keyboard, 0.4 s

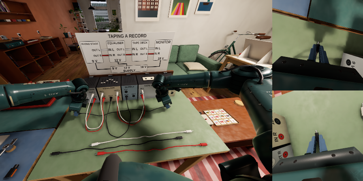R 203 444 407, 41 91 6, 11 1 -99, 11. L -354 440 344, -41 91 -5, -12 0 99, 11. Base. Camera 480, 0 62 79, 100 0 0

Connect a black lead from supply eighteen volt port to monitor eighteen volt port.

R> d1 r62 s52 q3 x11 L> d12 r64 s63 e4 x11
